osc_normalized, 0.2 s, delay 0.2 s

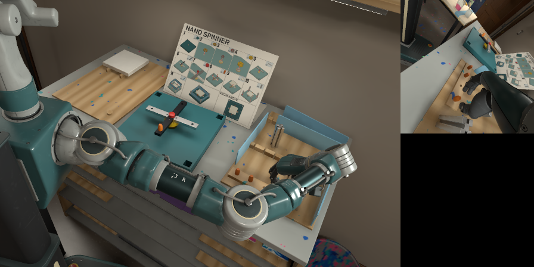R 272 -640 924, 13 -5 -99, 35 94 0, 26, tips 15 26 124, 24 67 125, 7 67 125, -10 40 66, -21 39 60. Base. Camera -406 -443 1708, 72 9 -68, 20 -98 9

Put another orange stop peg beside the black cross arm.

[0.000, 0.003, -0.015, 0.000, 0.000, 0.000, 0.47, 0.000, 0.000, 0.000, 0.000, 0.000, 0.000, 0.000, 0.000, 0.000, 0.000, 0.000, 0.000, 0.000, 0.000, 0.000, 0.000, 0.000, 0.000]
